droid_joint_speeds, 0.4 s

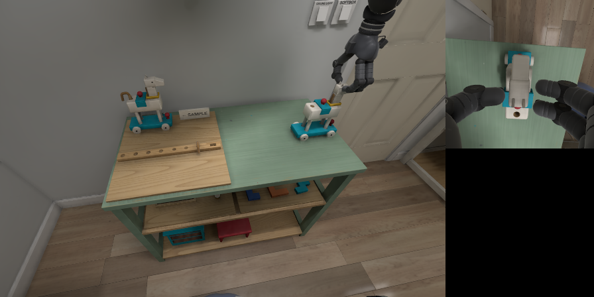R joints 134 46 -136 94 -78 28 -60, 785 -463 223, -1 0 -100, -99 -16 1, 38, tips 0 -31 158, 15 29 160, -15 29 160. Torso joints 534. Camera 136 -9 589, 68 -1 -73, -2 -100 -1

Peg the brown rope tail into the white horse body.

[0.04, -0.10, 0.05, 0.16, 0.05, 0.07, -0.18, 0.83, 0.000, 0.012, -0.002, 0.000, -0.017, 0.000, 0.000, -0.015, 0.000, 0.001]
